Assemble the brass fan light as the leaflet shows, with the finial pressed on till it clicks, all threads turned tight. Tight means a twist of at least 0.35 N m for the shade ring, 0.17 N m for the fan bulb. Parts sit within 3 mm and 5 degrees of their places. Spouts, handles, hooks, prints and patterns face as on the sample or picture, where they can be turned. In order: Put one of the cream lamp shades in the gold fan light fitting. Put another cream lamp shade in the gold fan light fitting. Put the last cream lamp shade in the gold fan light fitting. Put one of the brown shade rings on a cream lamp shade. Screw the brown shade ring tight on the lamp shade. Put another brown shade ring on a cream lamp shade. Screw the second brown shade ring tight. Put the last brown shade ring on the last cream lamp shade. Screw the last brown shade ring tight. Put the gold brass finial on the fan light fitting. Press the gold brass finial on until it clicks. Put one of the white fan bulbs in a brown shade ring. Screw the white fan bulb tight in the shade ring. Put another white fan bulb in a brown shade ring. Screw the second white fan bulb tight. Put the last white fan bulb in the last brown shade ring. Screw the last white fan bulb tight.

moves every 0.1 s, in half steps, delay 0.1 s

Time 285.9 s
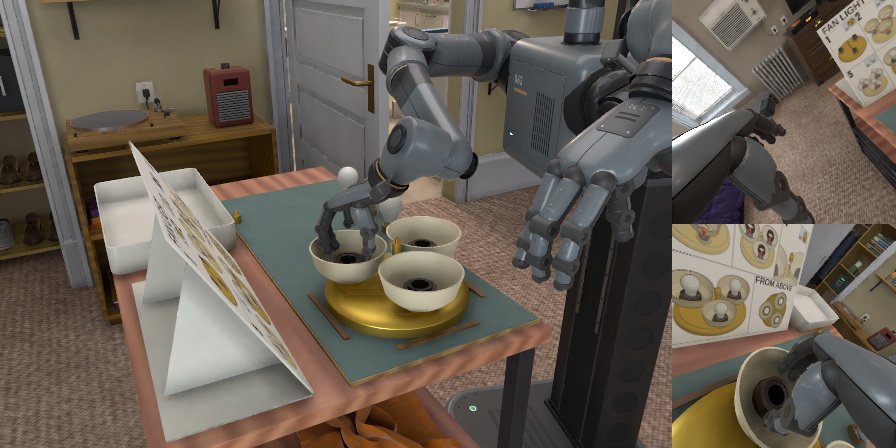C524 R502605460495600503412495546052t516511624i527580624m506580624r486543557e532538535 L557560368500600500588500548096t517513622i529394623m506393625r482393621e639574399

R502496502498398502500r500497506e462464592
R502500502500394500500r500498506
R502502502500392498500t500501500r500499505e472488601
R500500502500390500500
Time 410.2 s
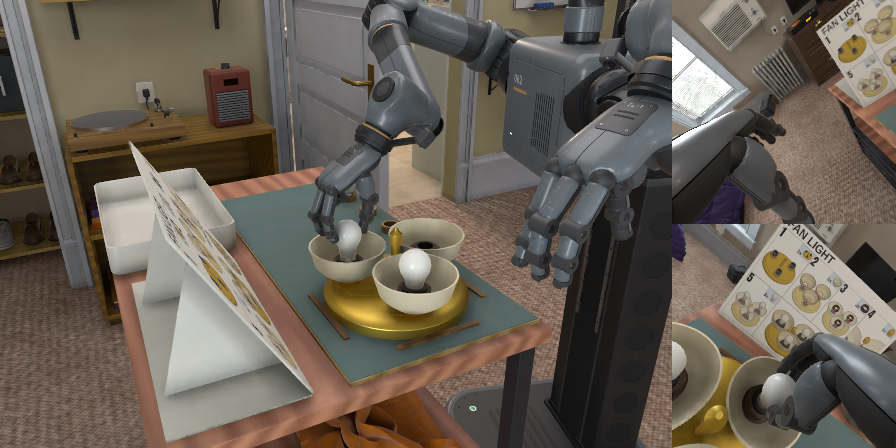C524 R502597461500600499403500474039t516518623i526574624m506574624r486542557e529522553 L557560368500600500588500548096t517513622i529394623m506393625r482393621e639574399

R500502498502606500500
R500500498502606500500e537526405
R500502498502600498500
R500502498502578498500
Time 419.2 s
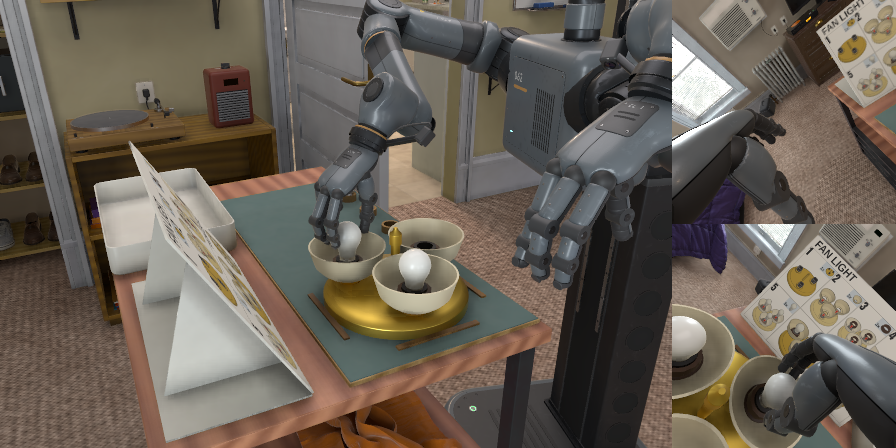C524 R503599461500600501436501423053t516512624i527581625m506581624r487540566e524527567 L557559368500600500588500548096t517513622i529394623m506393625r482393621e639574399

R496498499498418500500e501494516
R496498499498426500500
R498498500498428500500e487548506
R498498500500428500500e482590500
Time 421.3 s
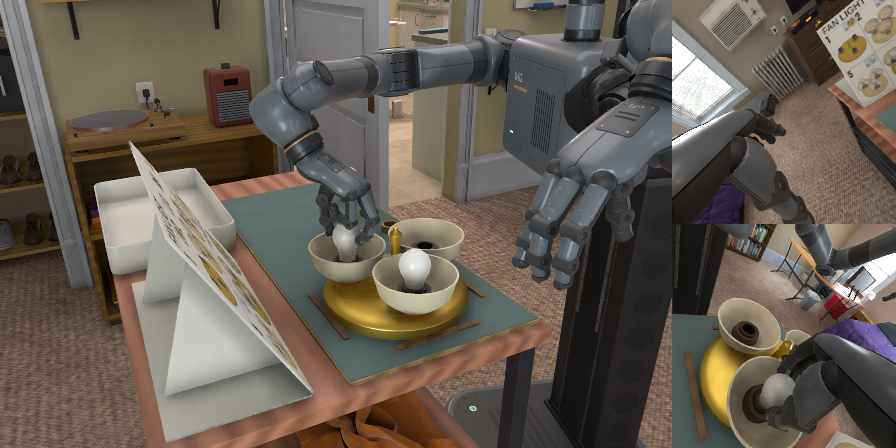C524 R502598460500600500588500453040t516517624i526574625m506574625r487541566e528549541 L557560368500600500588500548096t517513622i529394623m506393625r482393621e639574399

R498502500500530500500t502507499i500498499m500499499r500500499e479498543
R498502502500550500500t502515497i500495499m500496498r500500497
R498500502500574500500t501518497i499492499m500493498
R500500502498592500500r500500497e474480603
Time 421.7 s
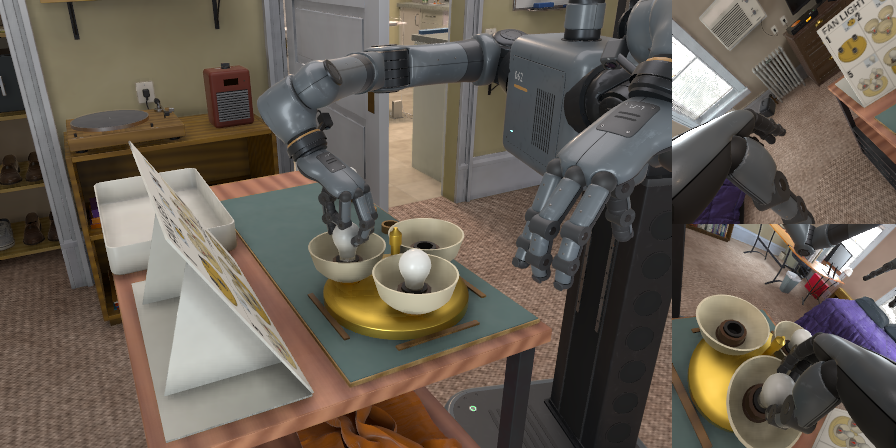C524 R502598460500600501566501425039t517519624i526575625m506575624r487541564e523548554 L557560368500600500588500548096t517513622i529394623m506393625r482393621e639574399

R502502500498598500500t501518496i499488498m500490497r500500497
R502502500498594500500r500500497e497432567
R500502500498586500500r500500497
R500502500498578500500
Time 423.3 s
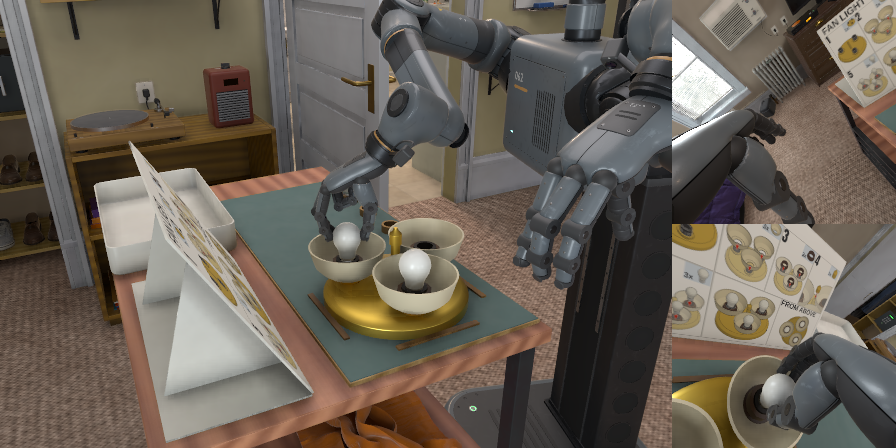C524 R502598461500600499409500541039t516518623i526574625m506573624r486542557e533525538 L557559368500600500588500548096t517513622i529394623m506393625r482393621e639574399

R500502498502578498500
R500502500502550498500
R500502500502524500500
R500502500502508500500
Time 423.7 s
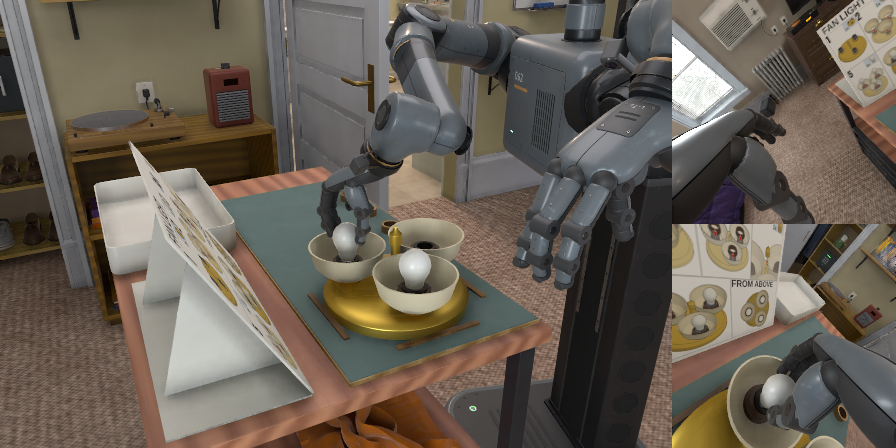C524 R502598460499600500432500574039t515518623i526574625m506574624r486542557e537531529 L557560368500600500588500548096t517513622i529394623m506393625r482393621e639574399

hold
R500502500500500498500
Rt503514498i499493499m500494499
Rt501504500i500498500m500498500
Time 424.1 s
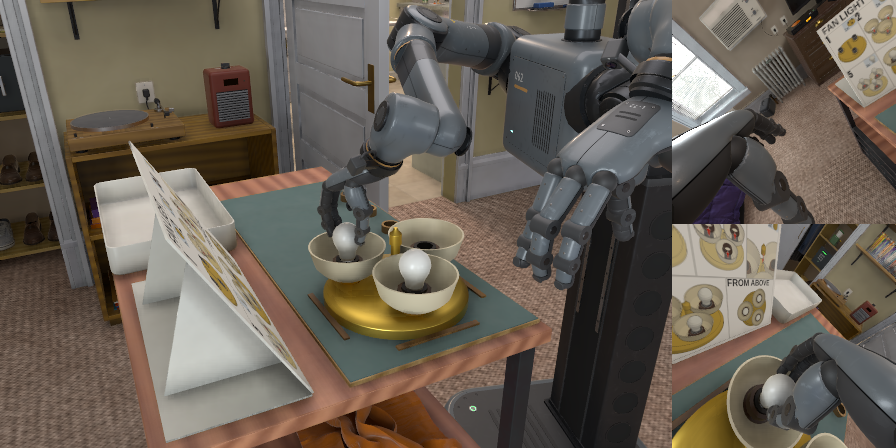C524 R502598461500600500433500574039t516518623i526574625m506574624r486542557e537531529 L557559368500600500588500548096t517513622i529394623m506393625r482393621e639574399

Rt500499500i500501500m500501500
R500502498500498500500t500499500i500501500m500501500
R500502498500496500500t500499500i500502500m500502500
R500500500502492498500t500498500i500503500m500503500
R500500500502482498500t500495500i501506500m500506500r500499502
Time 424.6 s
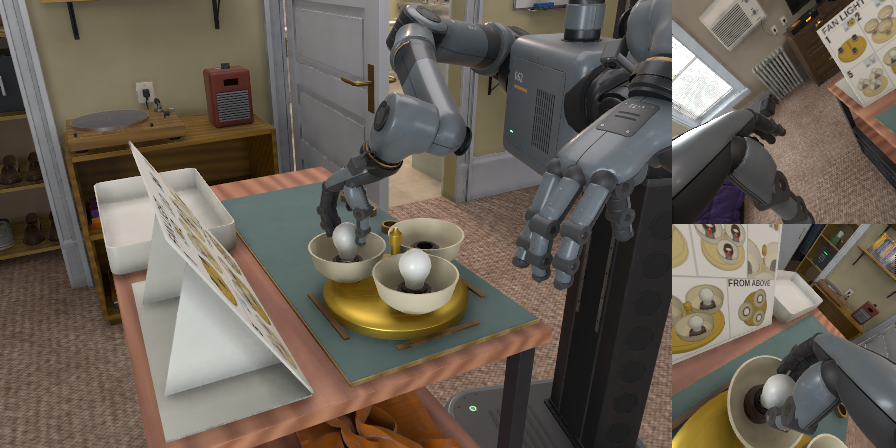C524 R502598460499600500431500573044t515516624i526576625m506576625r486542557e537531529 L557560368500600500588500548096t517513622i529394623m506393625r482393621e639574399

R500500500500458500500t501495500r500499505
R502498500500434502500t501498500i500503500r500499505e476468552
R502498502500414500500r500499506
R500498502500404500500r500499505e470468580
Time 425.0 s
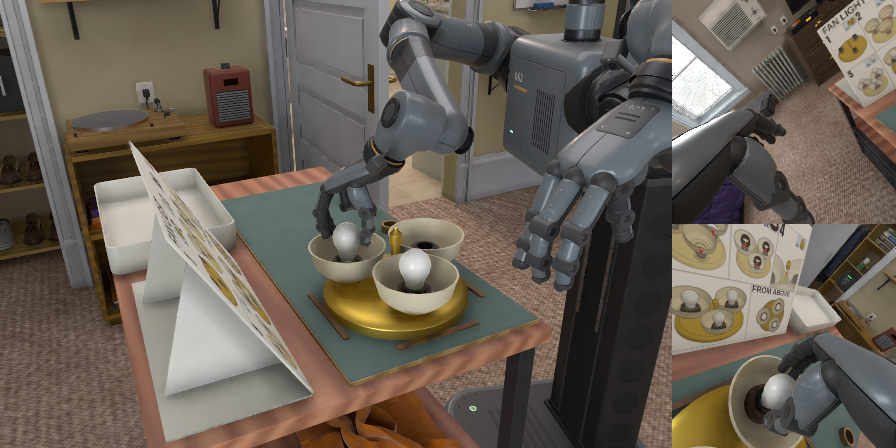C524 R502598460499600500410499543053t516511624i527581625m506581625r487541562e532525539 L557560368500600500588500548096t517513622i529394623m506393625r482393621e639574399

R500500500500400500500
R500500500500398500500r500500502e473488588
R502500502500398500500
R500500502498398500500e482502580
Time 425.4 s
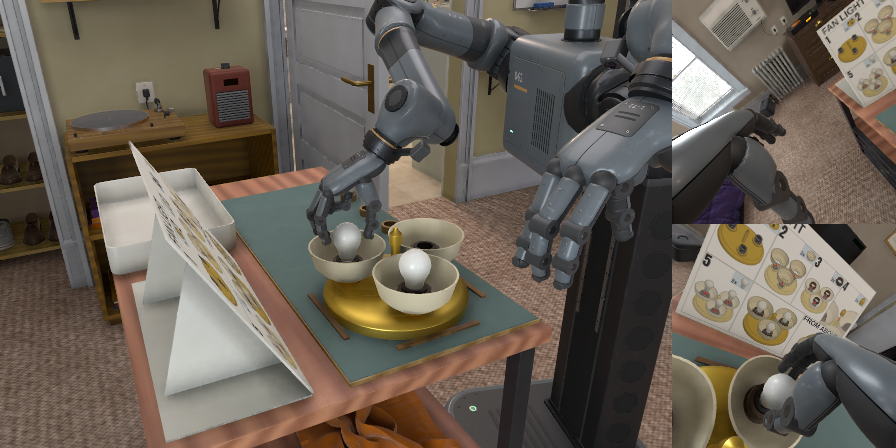C524 R502599460500600501404500471053t516512624i527581625m506581625r487540566e527522557 L557559368500600500588500548096t517513622i529394623m506393625r482393621e639574399

R500500502498400500500
R498498500500402500500
R498500500500414500500e499496526
R496498499498426500500
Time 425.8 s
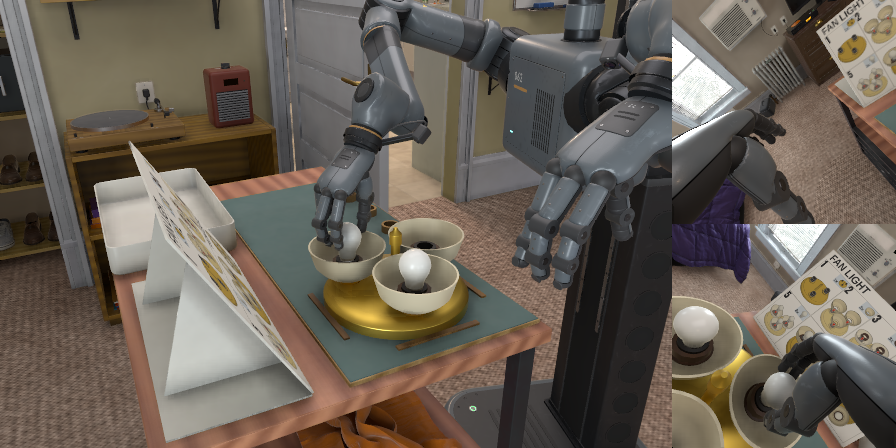C524 R503599461499600501448500414053t516512624i527581625m506581625r487540567e525523568 L557559368500600500588500548096t517513622i529394623m506393625r482393621e639574399

R496498499498432500500
R498498500500432500500e477576512
R498500500500430500500e475606503
R497502504500422500500
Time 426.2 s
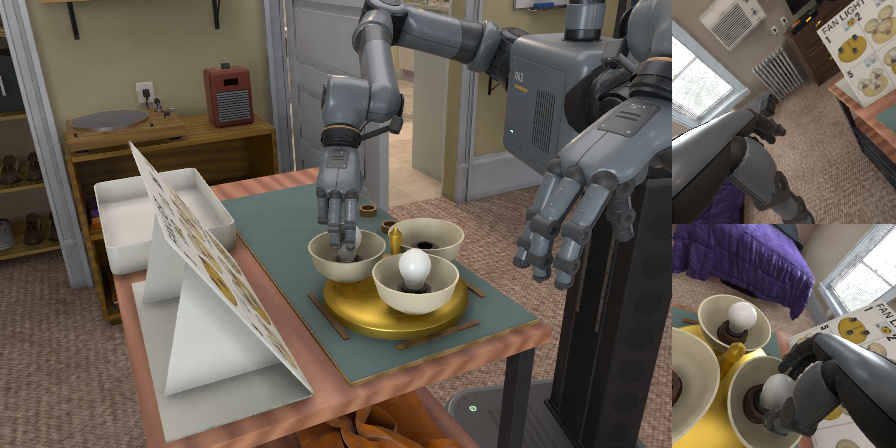C524 R503599460500600500497500400053t516512624i527581625m506581625r487540567e522536569 L557559368500600500588500548096t517513622i529394623m506393625r482393621e639574399

R498500502502410500500
R500498498502402500500
R502500498500398500500
R502502500500406500500
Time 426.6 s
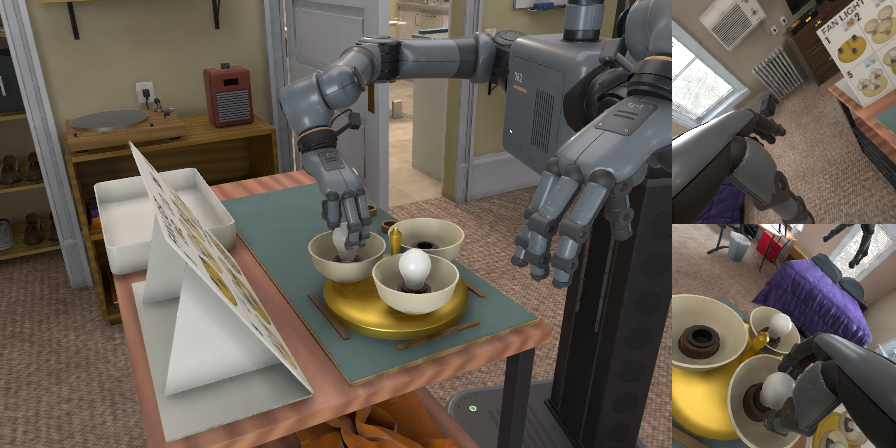C524 R502598460500600500559500419053t516512624i527581625m506581625r487540567e523549555 L557559368500600500588500548096t517513622i529394623m506393625r482393621e639574399

R500502500502430502500
R500500500502454502500
hold
R500500502502494502500
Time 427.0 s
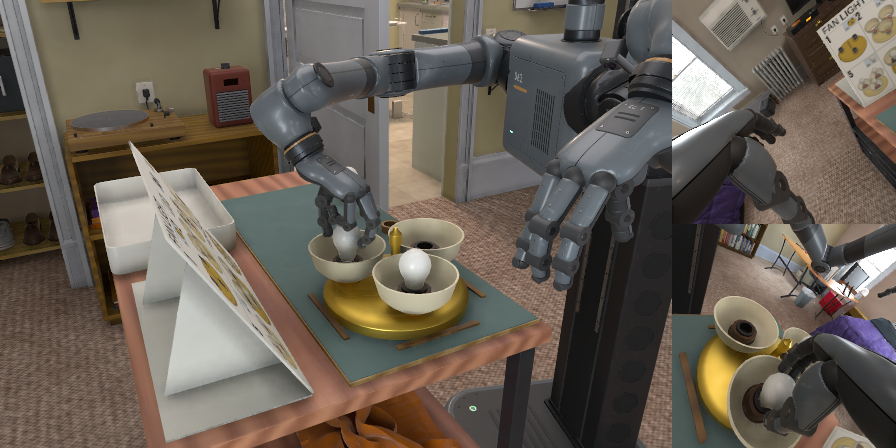C524 R502598460501600499589499454053t516512624i527581625m506581625r487540567e528549540 L557560368500600500588500548096t517513622i529394623m506393625r482393621e639574399

hold
hold
hold
R500498500500502500500t500502500i500498500m500498500e498492502
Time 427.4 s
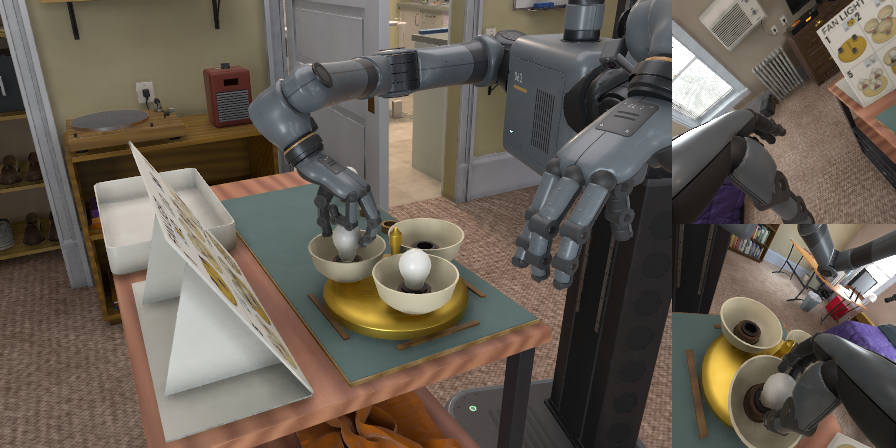C524 R502599461500600500589500455053t516512624i527581625m506581625r487540567e528549540 L557560368500600500588500548096t517513622i529394623m506393625r482393621e639574399

R500498500500504500500t500507500i499493500m500493500
R500500500500508500500t500512500i499488500m500488500
R500500500500512500500t500511500i499489500m500489500
R498500502500528500500t501503499i500499499m500500499
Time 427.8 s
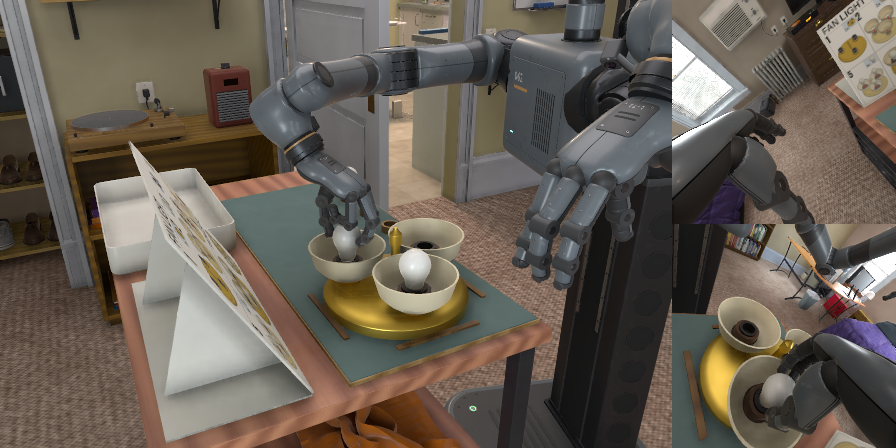C524 R502598460500600500587500451041t516517624i526575625m506574625r487540567e527548542 L557560368500600500588500548096t517513622i529394623m506393625r482393621e639574399

R498502502500550500500t501510498i500497499m500498498r500500498
R498502502500576500500t502517496i500493498m500495497r500500497e471488596
R500500502500594500500t501517497m500493498r500500497
R500500502498596500500t501518497i499488498m500491498r500500497
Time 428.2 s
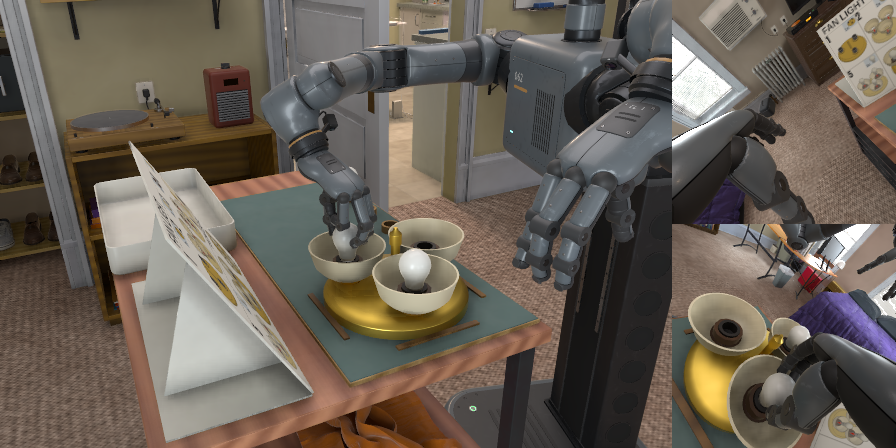C524 R502599460499600501559501419040t517519623i526576625m506575624r487540564e522546560 L557560368500600500588500548096t517513622i529394623m506393625r482393621e639574399

R502500500498592500500m500490498r500500497e499430567
R502500500498586500500r500500497
R500500500498578500500i499489498r500500497
R500502500498574500500
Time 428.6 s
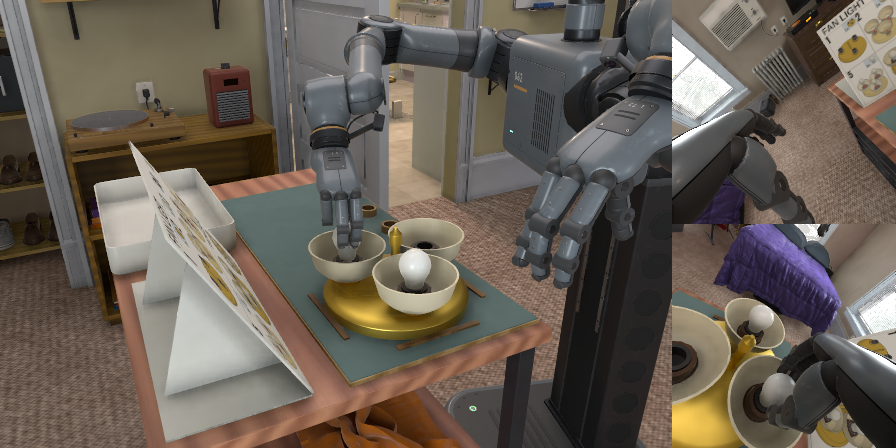C524 R502599461500600500496500400039t516519624i526575625m506574624r487540561e523531570 L557560368500600500588500548096t517513622i529394623m506393625r482393621e639574399

R500502500500576500500r500501497e506476499
R500500500500580500500
R500502500500586500500
R500502500500596500500r500501499
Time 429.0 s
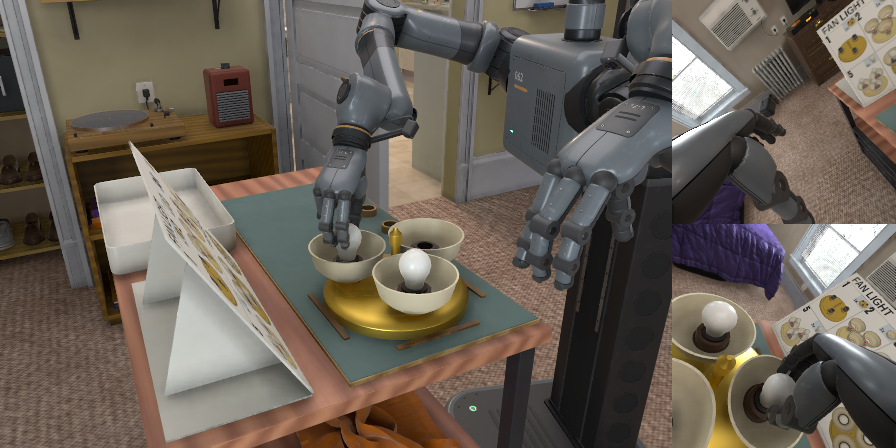C524 R502599461500600501443500418039t516519624i526575625m506574625r487541557e524527567 L557560368500600500588500548096t517513622i529394623m506393625r482393621e639574399

R500502498500604500500e510494437
R498502498500606500500
R498502500500606500500e521498412
R498502500500606500500
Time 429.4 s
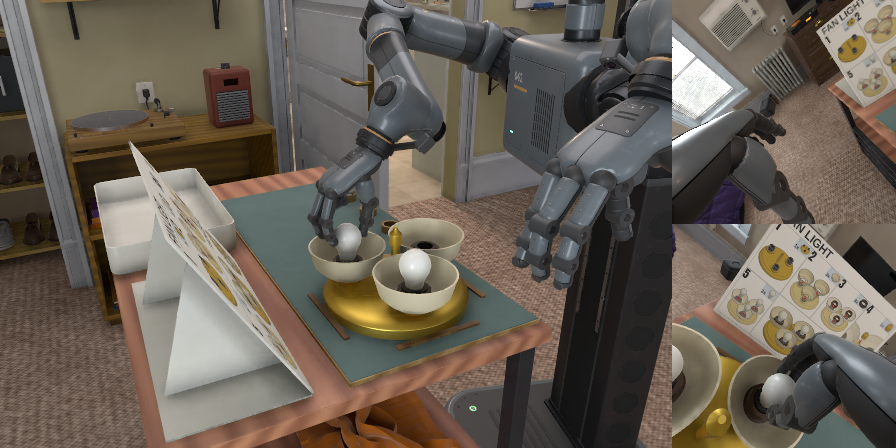C524 R502599461500600500402500478039t516518624i526574625m506574625r487542557e527526553 L557559368500600500588500548096t517513622i529394623m506393625r482393621e639574399

R498502500502606500500
R500502500502606498500e537528405
R500502500502596498500
R500502498502572500500t503520496i499491498m500492498r500501500
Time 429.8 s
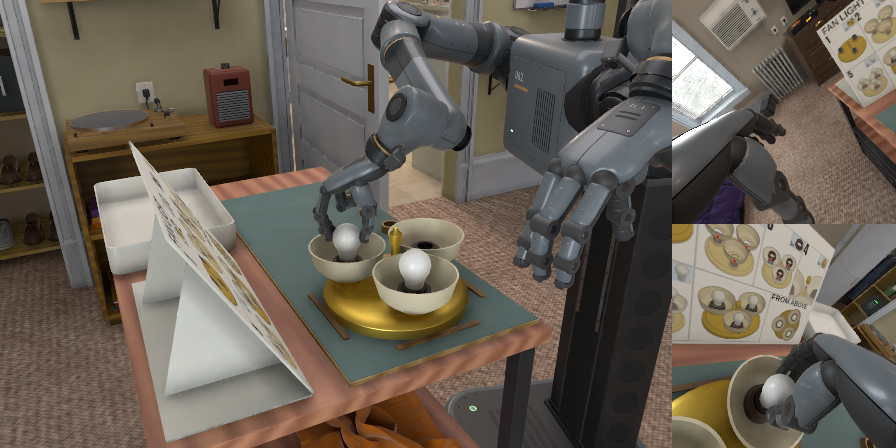C524 R502599461500600499415500552039t515518624i526574625m506573624r486542557e533531534 L557560368500600500588500548096t517513622i529394623m506393625r482393621e639574399

R500502500502546500500
R500502500500522498500
hold
hold
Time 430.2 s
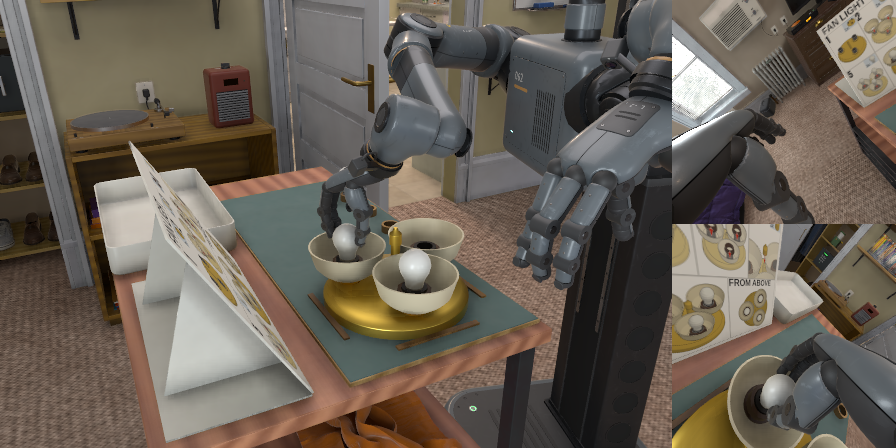C524 R502599460500600500433500574039t515518624i526574625m506574625r486543557e536534530 L557559368500600500588500548096t517513622i529394623m506393625r482393621e639574399

Rt503512498i500495499m500495499
Rt500502500i500499500m500499500
Rt500499500i500501500m500501500
R500502500500496500500t500499500i500501500m500502500
R502502500500492500500t500499500i500502500m500502500
R502500500500484498500t500498500i500503500m500503500
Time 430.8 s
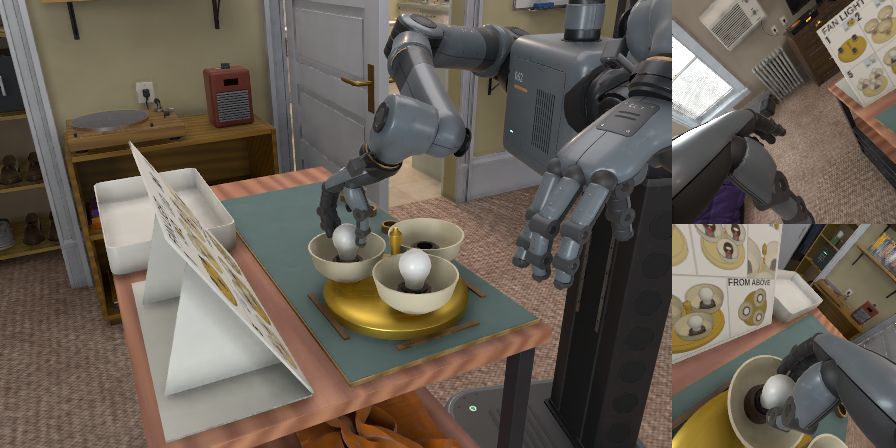C524 R502599460499600500431500573043t515516624i526575625m506576625r486543557e536534530 L557560368500600500588500548096t517513622i529394623m506393625r482393621e639574399

R500500500500462498500t501495500i501506500m500506500r500499503
R500500500500436500500t502496500m500505500r500498506e476472548
R500500502500416502500t502498500i500503500r500497507
R502498502500404500500t501500500r500499506
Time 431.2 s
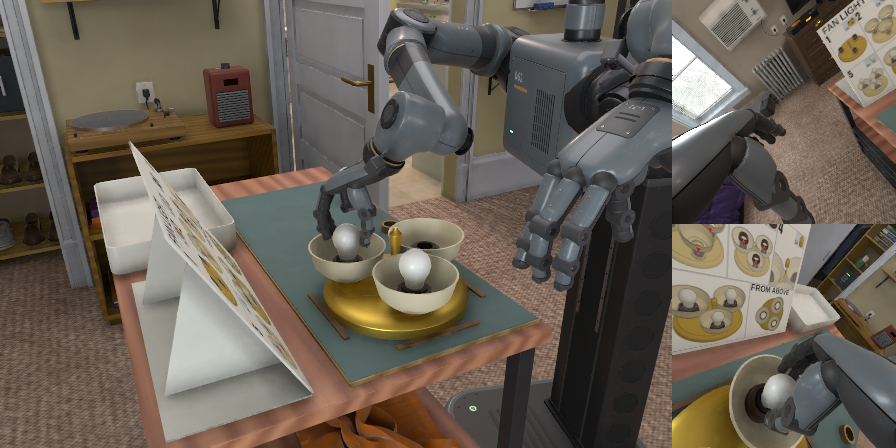C524 R502599460500600500411500545053t516512624i527581625m506581625r487541561e531529540 L557560368500600500588500548096t517513622i529394623m506393625r482393621e639574399

R502500502500400500500e471476586
R500500500500398500500r500500502
R500500500500398500500
R500500500500400500500r500500501e482506580
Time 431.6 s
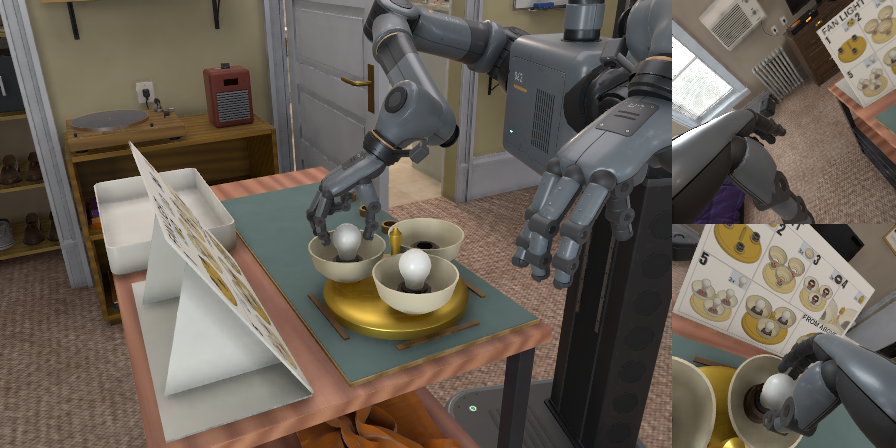C524 R502599460500600501404500472053t517512624i527581625m506582625r487540566e525526558 L557559368500600500588500548096t517513622i529394623m506393625r482393621e639574399

R500500502498400500500r500500501
R500500502498402500500e494504554
R498498502498412500500e501490529
R496498499500424500500
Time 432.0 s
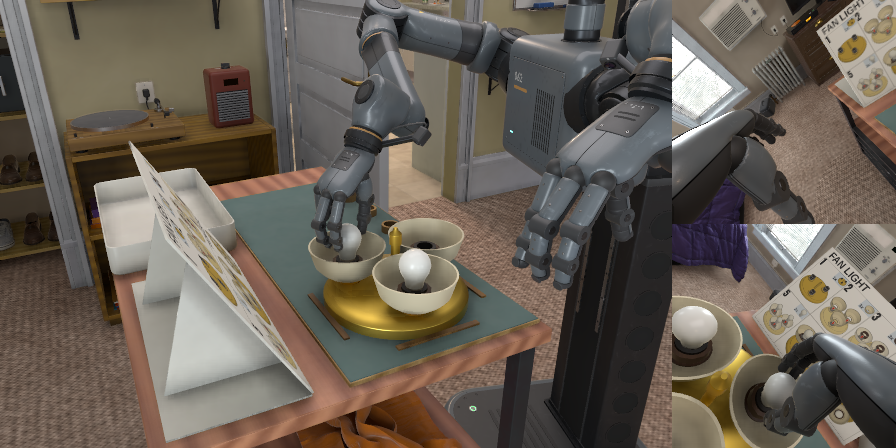C524 R503600461499600501447500415053t517512624i527581625m506582625r487540567e524526569 L557559368500600500588500548096t517513622i529394623m506393625r482393621e639574399

R496496497500430500500
R498498498500428500500e485560505
R500500500500428500500e480598500
R497502504500424500500e485606483
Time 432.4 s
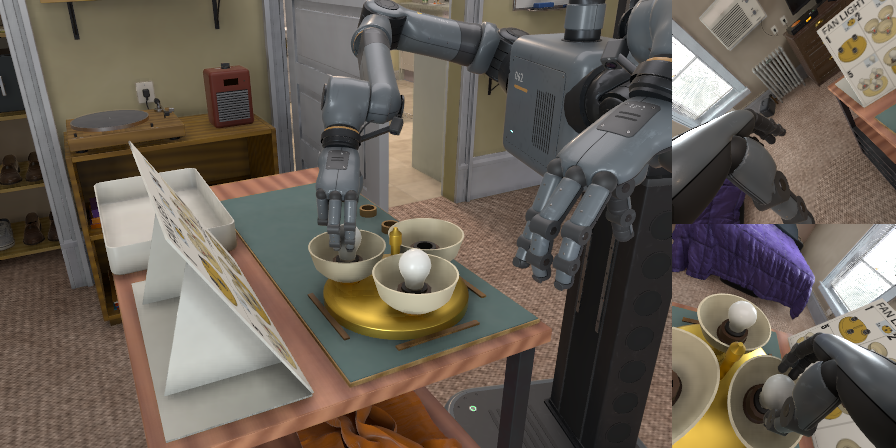C524 R502599460499600500497500400053t517512624i527581625m506582625r487540567e521537570 L557560368500600500588500548096t517513622i529394623m506393625r482393621e639574399

R497500504500412500500
R500500500500402500500
R500500498502398500500
R502502498502406500500e531500386
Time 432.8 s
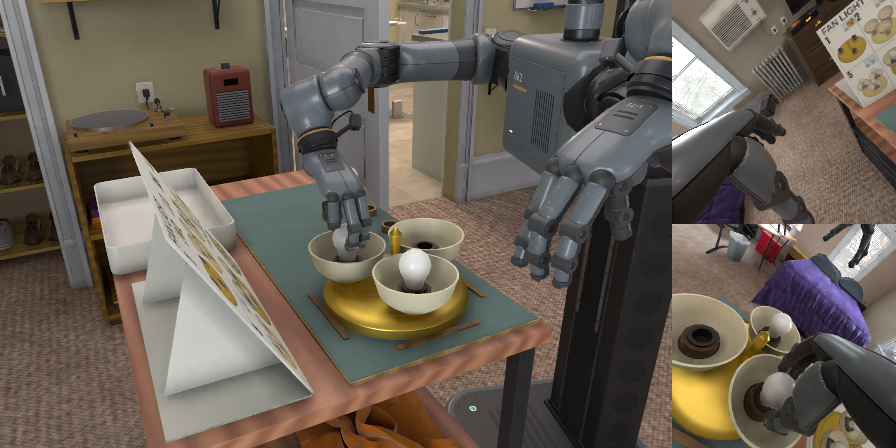C524 R502599461500600500559500419053t517512624i527581625m506582625r487540567e523550555 L557559368500600500588500548096t517513622i529394623m506393625r482393621e639574399

R502500498500428502500
R500498500502454502500
R499500504502478502500m500499500
hold
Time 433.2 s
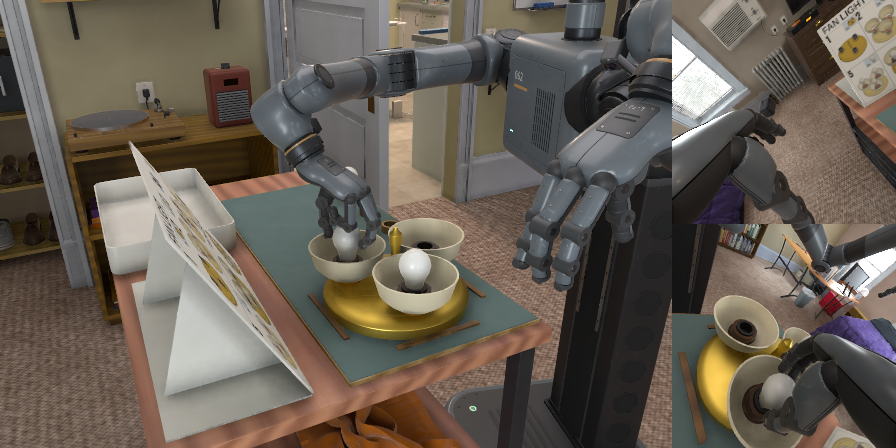C524 R502599460500600500589499454053t517512624i527581625m506582625r487540567e528549540 L557560368500600500588500548096t517513622i529394623m506393625r482393621e639574399

R498500502
hold
hold
R500500500502502500500t500504500i500496500m500495500
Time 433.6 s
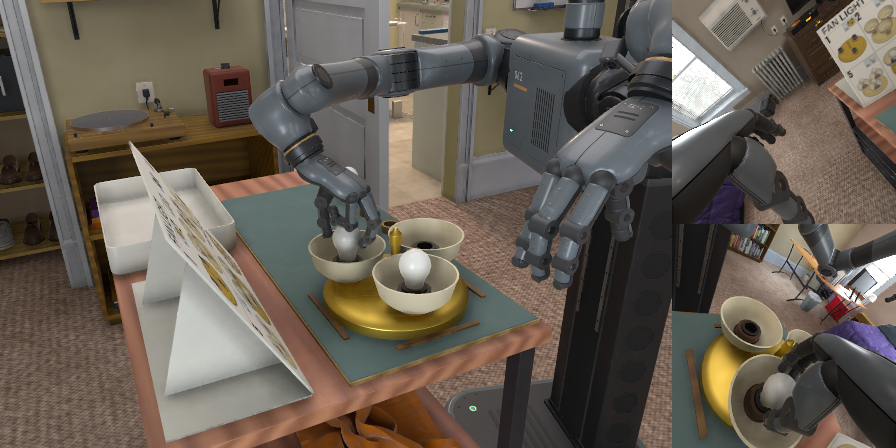C524 R502599460500600500589500455052t517512624i527581625m506581625r487540567e528549540 L557560368500600500588500548096t517513622i529394623m506393625r482393621e639574399

R500500500500504500500t500510500i499490500m500490500
R500500500500508500500t500512500i499488500m500488500
R500500502500512500500t500506500i500495500m500498500
R498500502500528500500t501508498i500497499m500496498r500500499
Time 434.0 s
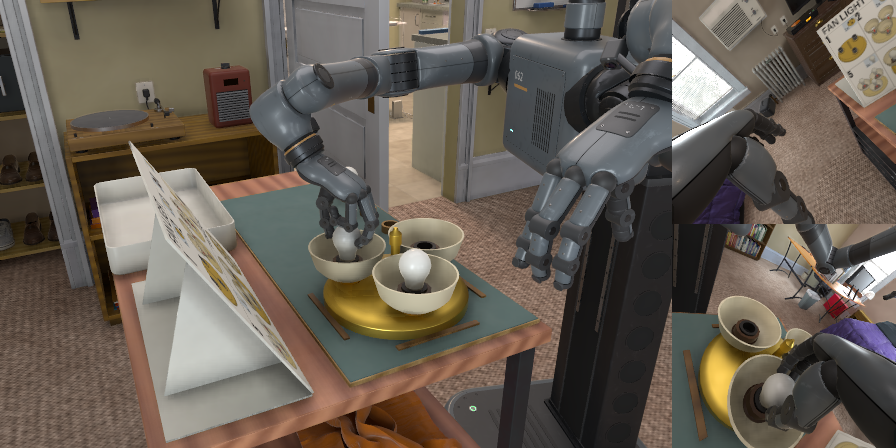C524 R502599460500600500587500451041t516517624i526574625m506574626r487540567e527549542 L557560368500600500588500548096t517513622i529394623m506393625r482393621e639574399

R498500502500548500500t502519496i499493498m500492496r500500497e472496568
R498500502500568500500t503526493i499487497m500487495
R500500502498580500500r500500497
R500502500498586500500t502526494i499485497m500486496r500500497e485468587
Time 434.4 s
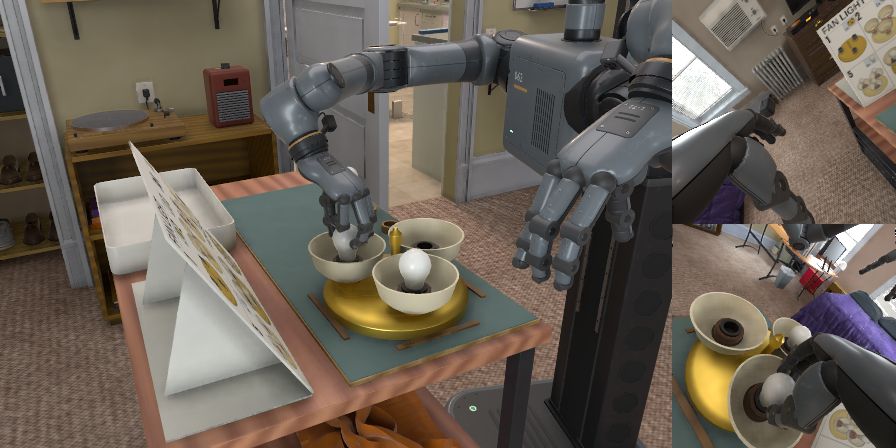C524 R502599460500600501562501421039t517519623i526575625m506574624r487540564e522548559 L557560368500600500588500548096t517513622i529394623m506393625r482393621e639574399

R500502500498586500500r500500497
R500504500498584500500r500500497
R500504500498580500500
R500504500500574500500r500501497
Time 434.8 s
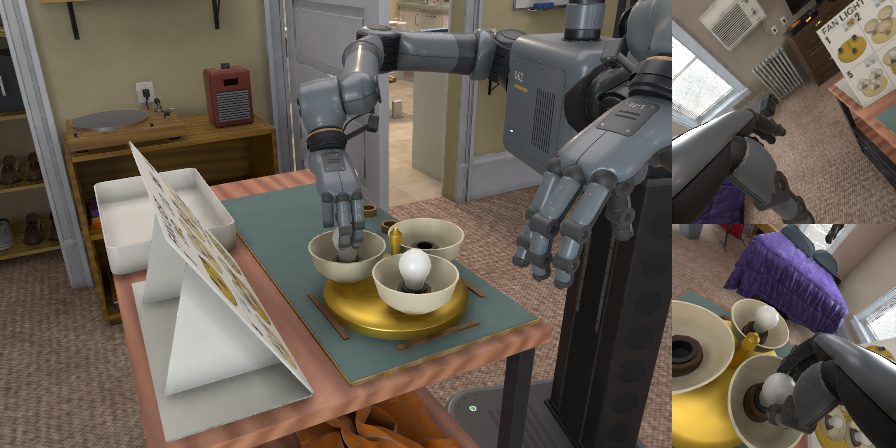C524 R502599461500600500504500400038t516519624i526574625m506574624r487540560e522536570 L557559368500600500588500548096t517513622i529394623m506393625r482393621e639574399

R500504500500568500500
R500504500500558500500
R500504500500550500500t505526493r500501498
R498504500500540500500
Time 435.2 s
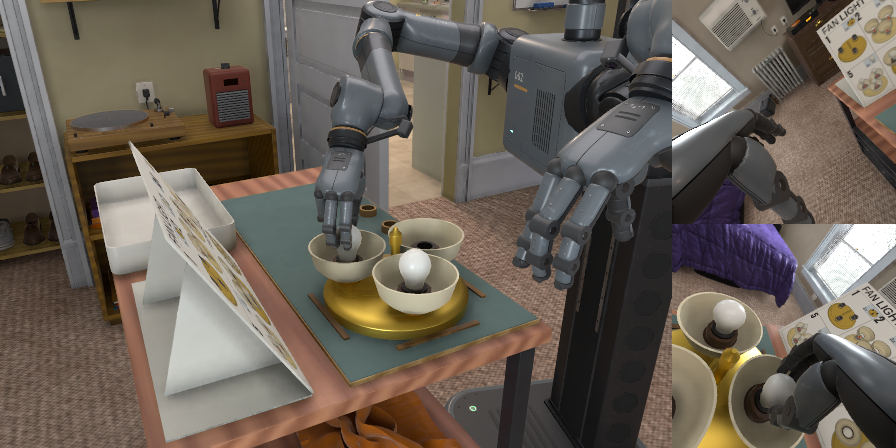C524 R502599461500600500459500409038t514519623i526574625m506574625r487541558e523530570 L557560368500600500588500548096t517513622i529394623m506393625r482393621e639574399

R498504500500532500500
R498504502500522500500t509527494r500501500
Re501496494
Rt514527494i499488498m500485496
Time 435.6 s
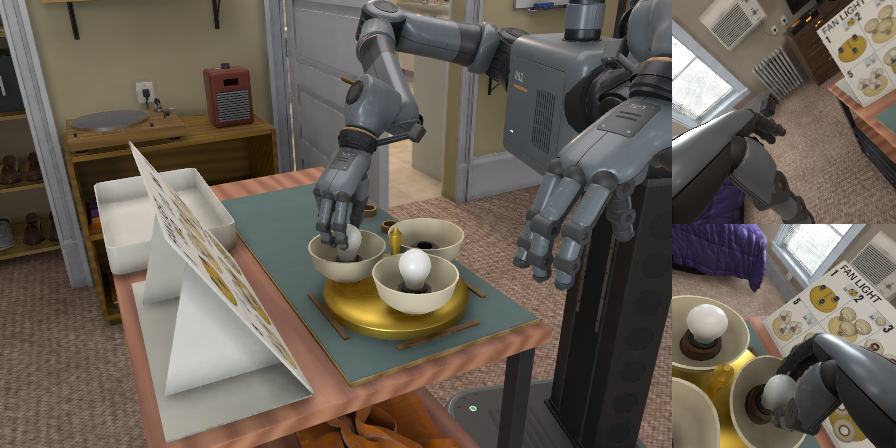C524 R503599460500600499443500418038t509519623i526573624m506574625r486543556e523529569 L557560368500600500588500548096t517513622i529394623m506393625r482393621e639574399

hold
Rt512523495i499490498m500488497
R498504502502502500500t505510499i500495499m500495499
R498502500502500500500t499500500i500500499m500501500
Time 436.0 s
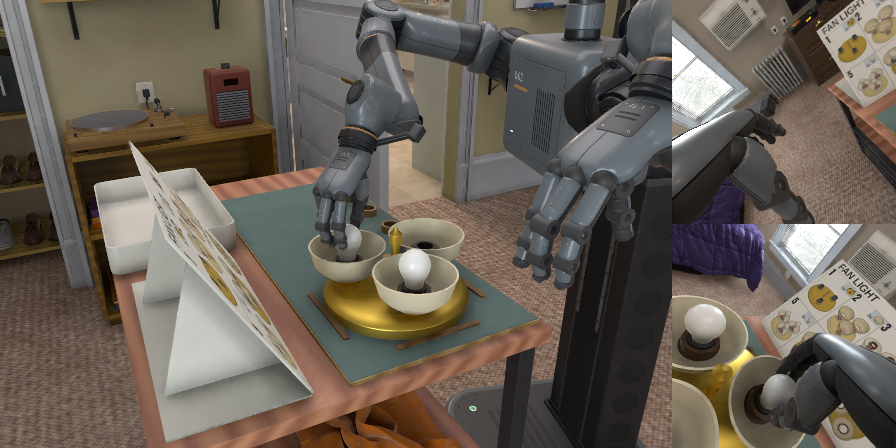C524 R502599460500600499443499418038t511518623i526573625m506573625r486543557e523529569 L557559368500600500588500548096t517513622i529394623m506393625r482393621e639574399

R498500500502500500500t499499500i500501500m500502500
R498498502502498500500t499499500i500501500m500502500
R500480502t500498500i500502500m500502500
R500460502t500495500i500504500m500504500
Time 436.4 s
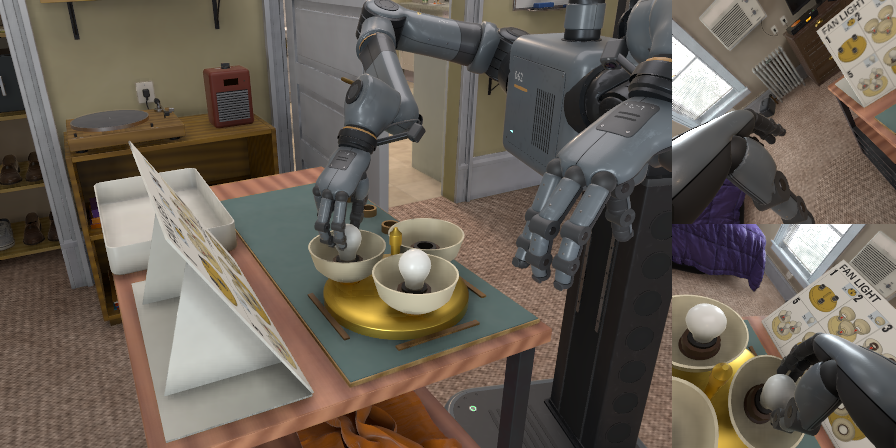C524 R502599461500600500444500417042t510517623i526576625m506576625r486543557e523528569 L557560368500600500588500548096t517513622i529394623m506393625r482393621e639574399

R500444518500498500500t503492500i501508500m500508500r500498504
R500438543500494500500t505495500i501506500m500506500r500499505
R502456576500492500500t505498500r500499505e516470576
R501484600500488500500t504500500r500499505e520482598
